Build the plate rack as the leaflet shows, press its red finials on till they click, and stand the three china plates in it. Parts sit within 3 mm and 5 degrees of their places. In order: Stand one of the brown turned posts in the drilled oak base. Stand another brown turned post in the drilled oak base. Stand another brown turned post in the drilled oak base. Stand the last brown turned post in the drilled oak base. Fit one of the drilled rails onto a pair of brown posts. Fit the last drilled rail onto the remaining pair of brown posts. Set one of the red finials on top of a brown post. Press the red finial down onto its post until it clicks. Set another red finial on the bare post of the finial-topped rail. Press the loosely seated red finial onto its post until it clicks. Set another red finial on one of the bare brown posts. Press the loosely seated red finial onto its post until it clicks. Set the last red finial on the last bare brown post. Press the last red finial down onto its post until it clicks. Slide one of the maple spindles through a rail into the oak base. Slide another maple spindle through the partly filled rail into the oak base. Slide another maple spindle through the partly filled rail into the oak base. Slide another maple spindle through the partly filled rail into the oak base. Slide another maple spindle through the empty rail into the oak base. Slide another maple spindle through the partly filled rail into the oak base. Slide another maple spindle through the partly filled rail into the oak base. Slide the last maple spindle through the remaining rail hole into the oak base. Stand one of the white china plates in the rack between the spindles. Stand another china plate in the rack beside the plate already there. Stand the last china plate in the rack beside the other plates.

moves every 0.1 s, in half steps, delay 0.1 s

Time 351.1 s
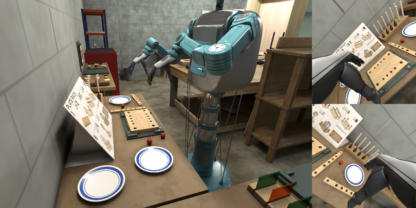C523 R469573563500600500403500475096t515488623i521606624m504606625e536553621 L506563475500600500597500525096t515512623i521394624m504394625e555524412

hold
B501499504
B504496514
B509492528
B513489541
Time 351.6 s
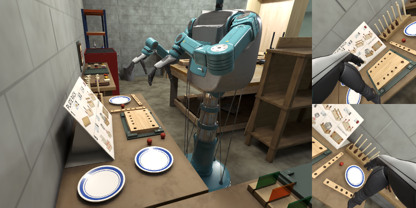C523 R466573559500600500404500471096t515488623i521606624m504606625e529553619 L507563472500600500596500529096t515512623i521394624m504394625e558524412

B517486552
B520483561
B522482568
B523482571
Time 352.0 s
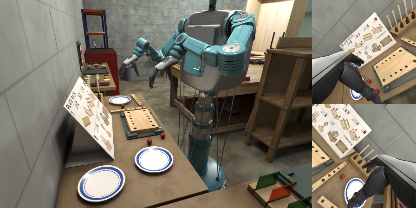C523 R452573539500600500411500454096t515488623i521606624m504606625e503553610 L508563461500600500589500546096t515512623i521394624m504394625e570524412

B523482571
B522482569
B520483564
B517485556
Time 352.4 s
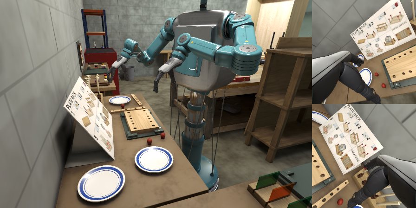C523 R441573513500600500423500436096t515488623i521606624m504606625e476553594 L512563449500600500577500564096t515512623i521394624m504394625e584524414

B514488545
B511491534
B506494521
hold
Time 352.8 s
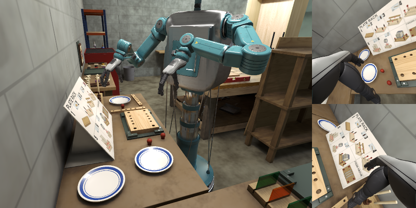C523 R437573499500600500431500428096t515488623i521606624m504606625e463553583 L516563443500600500569500572096t515512623i521394624m504394625e591524417

hold
hold
hold
hold
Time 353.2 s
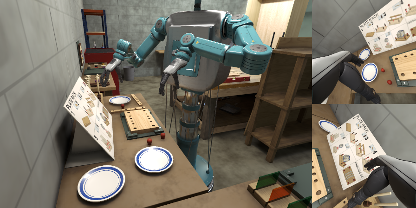C523 R438573499500600500431500428096t515488623i521606624m504606625e463553583 L516563444500600500569500572096t515512623i521394624m504394625e591524417

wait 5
Ri501500500
Ri502500500m501500500
Rm502500500
Rm502500500
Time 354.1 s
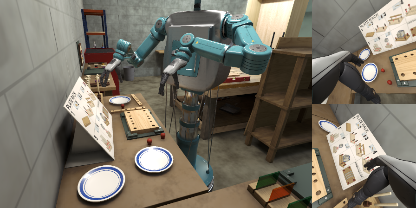C523 R438573499500600500431500428096t515488623i523606624m506606625e463553583 L516563444500600500569500572096t515512623i521394624m504394625e591524417

Ri501500500
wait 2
Rm500499500 L503500497
R499502504 L514502486
R497506508 L528502472
R496508513 L544504456
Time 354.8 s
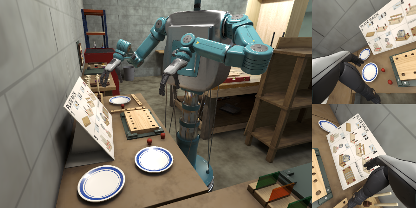C523 R437573500500600500431500428096t515488623i524605624m506606625e463553584 L518563442500600500569500572096t515512623i521394624m504394625e596523416

R494510517 L557506444
R493512521 L564506434
R491514523500498500500t500502501i500494501m500497500 L568506429
R491516525t500508501i500489501m500492500 L571506429
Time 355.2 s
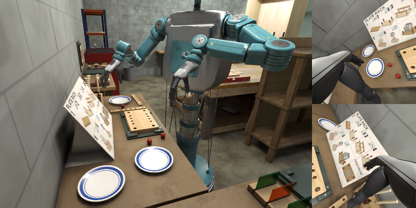C523 R436576503500600500431500427096t515488623i524605624m506605625e464553589 L530565429500600500569500572096t515512623i521394624m504394625e617517416

R490518530t500512501i500486500m500488500 L569506428
R489520531500498500500t500513501i500488500m500488500 L568506429
R487520532i500488500m500488500 L568506429
R486522531i500487500m500488500 L567506431
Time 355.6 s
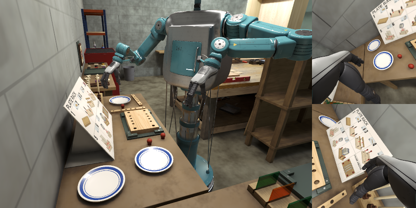C523 R434580510500600500432500426073t515502627i524588625m506592625e466551597 L545566414500600500569500572096t515512623i521394624m504394625e637508422

R483522528500498500500t500503498i500488500m500488500 L562506435
R480522523t500508499i500493500m500488500 L552504448
R477522517t500510500i500495500m500490500 L540502461
R475524511500498500500t500511500i500496500m500495500 L521502479
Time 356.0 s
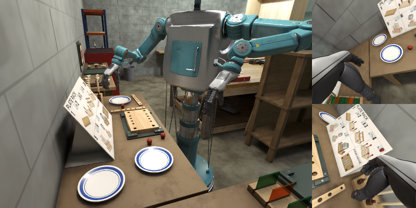C523 R430584515500600500433500426052t515509624i524575625m506576625e467549602 L558567401500600500569500572096t515512623i521394624m504394625e646501428

R473522504t500511500m500497500 L506502492
R470522499t500507499i500496499m500496499
R469522491500498500500t499500500i500499500m500499500
R469520489t499500500
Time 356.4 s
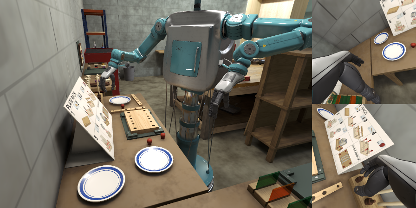C523 R424589516500600500434500425036t515520624i524570625m506571625e466549601 L559567399500600500569500572096t515512623i521394624m504394625e646501428

R469520489t501512498i499495499m500495499
R469518489499498501500t500502500i500501500m500501500
R472518489t500500501
R476514490t500496501
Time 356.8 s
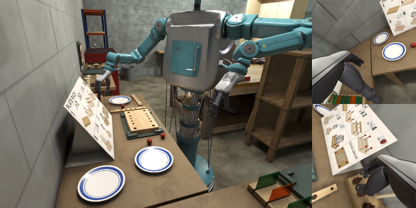C523 R417594513500600500435500424031t515524624i523569625m506570625e464550596 L559567399500600500569500572096t515512623i521394624m504394625e646501428

R480514491
R483512491
R486510494
R487506496
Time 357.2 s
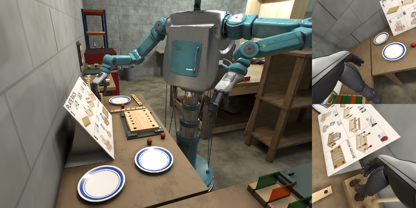C523 R413597512500600500435500424035t515522624i524572625m506572625e463550593 L559567399500600500569500572096t515512623i521394624m504394625e646501428

R489506497
R494504497500498500500
hold
hold
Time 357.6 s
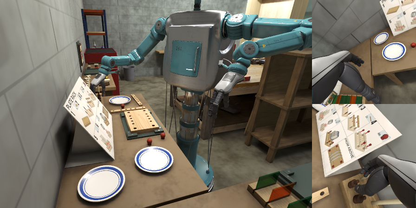C523 R411598511500600500436500423035t515522624i524572625m506572625e463550592 L559567399500600500569500572096t515512623i521394624m504394625e646501428

R500518500
R500538500
R500552500
R500554500501502501500
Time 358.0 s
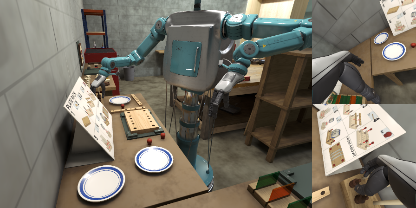C523 R411603511500600500436500423035t515522624i524572625m506572625e464552591 L559567399500600500569500572096t515512623i521394624m504394625e646501428

R501542501
R501528501
R500514500
hold
